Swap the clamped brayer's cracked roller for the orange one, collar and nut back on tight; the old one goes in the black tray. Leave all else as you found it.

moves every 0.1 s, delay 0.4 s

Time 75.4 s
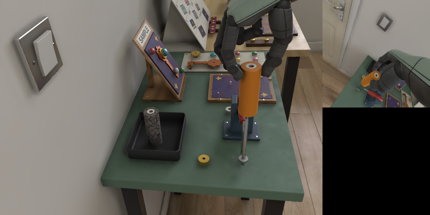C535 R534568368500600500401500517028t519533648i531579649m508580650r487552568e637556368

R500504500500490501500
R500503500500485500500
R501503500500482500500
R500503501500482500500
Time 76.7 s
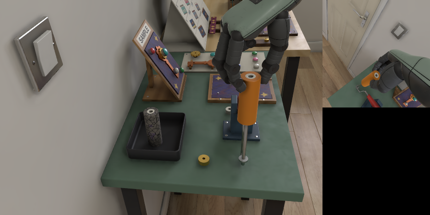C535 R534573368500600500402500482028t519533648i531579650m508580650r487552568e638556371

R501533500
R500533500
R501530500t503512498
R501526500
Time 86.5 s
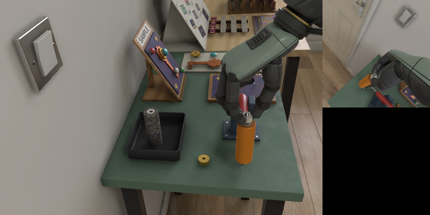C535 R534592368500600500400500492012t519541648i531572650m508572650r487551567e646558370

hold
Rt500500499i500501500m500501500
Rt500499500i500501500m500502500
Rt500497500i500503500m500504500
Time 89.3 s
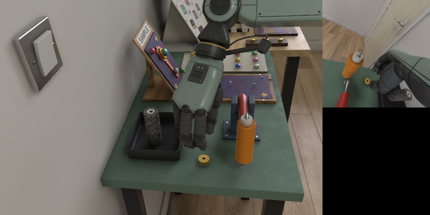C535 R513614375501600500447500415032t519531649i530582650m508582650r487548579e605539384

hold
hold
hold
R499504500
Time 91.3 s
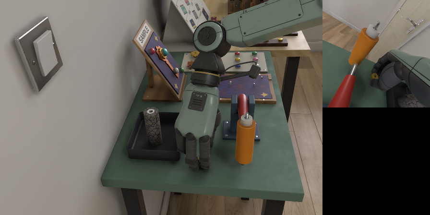C535 R513627375500600500457500410019t519537649i531574650m508575650r487548579e596531387

R500475500500495500500r500500497
R500465500500493500500t501510498r500501497
R501456500500492500500m500494498r500501497
R501449499500490499500r500501497
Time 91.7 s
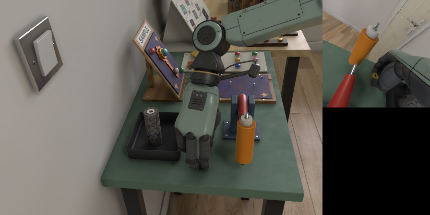C535 R513625376500600500459500409017t520538648i531575650m508575649r487549575e597532386

R505448498500489499500i499494498r500501497
R510450496500490499500
R521459492500490499500
R529466489499490499500i499495499r500502499
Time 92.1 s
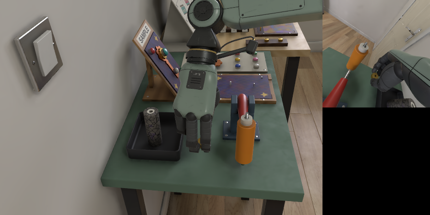C535 R513608376499600500469500405017t520538648i531575650m508575649r487549571e600535385

R535475487499491498500
R538484486500491498500
R529498489500492499500
R513510494499495499500
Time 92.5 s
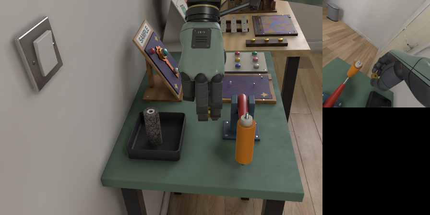C535 R520588373498600500484500401017t520538648i531574649m509575649r487550568e605539384

R503511498499497498500
R500506500
R500501500
hold
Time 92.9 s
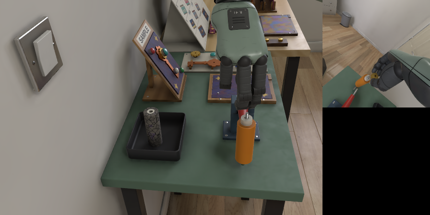C535 R533583369498600500496500400017t520538648i530574650m509575649r487552567e612544381

hold
hold
hold
R500502500
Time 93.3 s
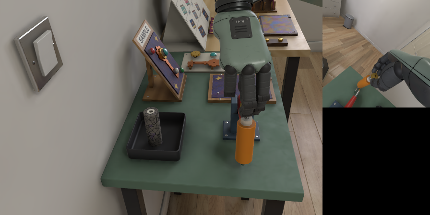C535 R533586368500600500498500400017t520538648i530574650m509575649r487552567e611544381

R500503500
R500504500
R500504500
R500504501
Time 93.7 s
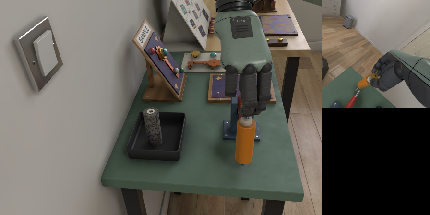C535 R534586368500600500498500400017t520538648i530574650m509575649r487552567e612544381

R500504501
R500504500
R501504500
hold
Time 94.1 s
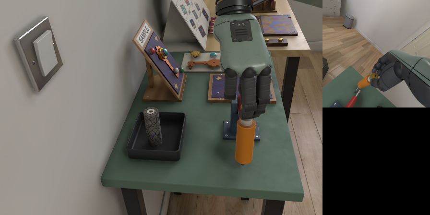C535 R534588368500600500498500400017t520538648i530574650m509575649r487552567e612544381

hold
R500501500500519500500t500513496i499494498m499494498
R500501500501538500500t501516495i499493498m499493498
R501501500500543501500
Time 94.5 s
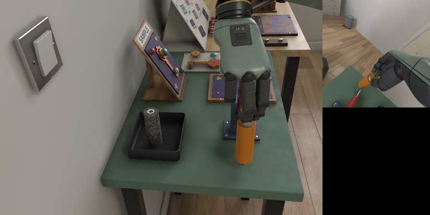C535 R534589368500600500498500400017t520538648i530574650m509575649r487552567e612544381

R501501499500543501500i499492498m500492497
R500501499500541500500
R500502499500538501500
R500502500500537501500
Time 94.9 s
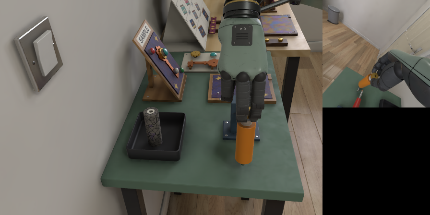C535 R534590368501600500462500407017t519539648i531574650m508575650r487552567e624551379

R500501499501536500500
R500502499501534500500
R499502500500532501500
R500502500500532501500
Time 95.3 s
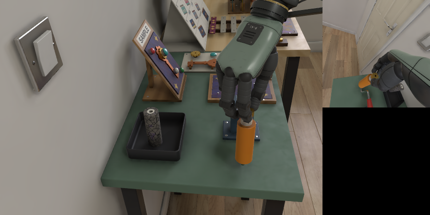C535 R534590368500600499416500446016t519539648i531574650m508575649r487552567e639557373

R500502499501532500500
R499502499501532500500t502514496i499494498m499493498
R499502500500532500500
R500502500500533499500
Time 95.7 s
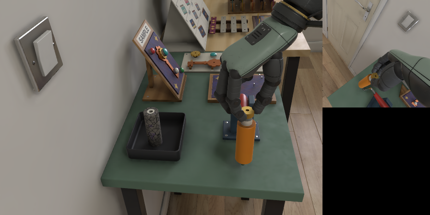C535 R534590368500600499400500494016t519539648i531574650m508574649r487552567e646558370

R500502500501534499500
R499502500501536499500
R499502500500538499500
R499502500500540499500t501510497i499496498m500496498
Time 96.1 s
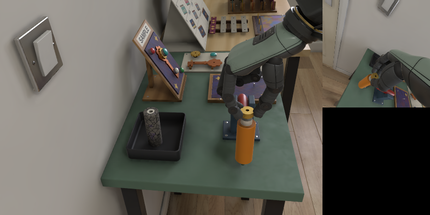C535 R534590368499600499409500542016t519539648i531574650m508574650r487552567e644558367

R499502500501541499500t500503500i500499500m500499500
R499502500501540499500t500499500i500501500m500501500
R500501500500514499500
R500501500500479499500i500501500m500501500
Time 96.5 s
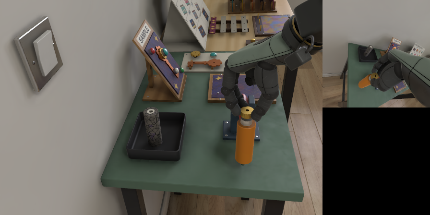C535 R534590368499600499446500584016t519538648i531574649m508574650r487552567e633555362

R502500500500462500500t501500500i500502500m500501500
R502499500500460500500t500499500i500502500m500502500
R501499501500460500500
R499500500500463501500
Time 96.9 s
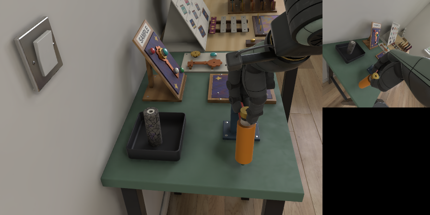C535 R533590367500600500476500597020t519536648i531575649m508576650r487552567e629553360

R500501500500466501500
R500500500499467501500
R501499501499467501500
R500499501499468501500i500501500r500498505
